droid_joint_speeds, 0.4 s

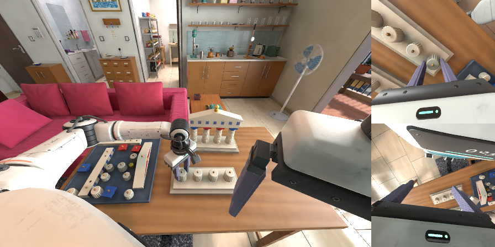R joints 115 23 -71 121 -54 101 -74, 248 -61 374, 0 0 -100, 1 100 0, 128. L joints 61 48 -75 112 -110 90 -45, 406 203 70, 0 0 -100, -96 28 0, 47. Torso joints 390. Base. Camera 146 41 593, 69 38 -61, 48 -88 0

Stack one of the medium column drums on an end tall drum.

[0.00, 0.00, 0.00, 0.00, 0.00, 0.00, 0.00, 0.00, 0.02, 0.00, 0.01, 0.01, 0.02, 0.02, 0.01, 0.59, 0.000, 0.000, 0.000, 0.000]
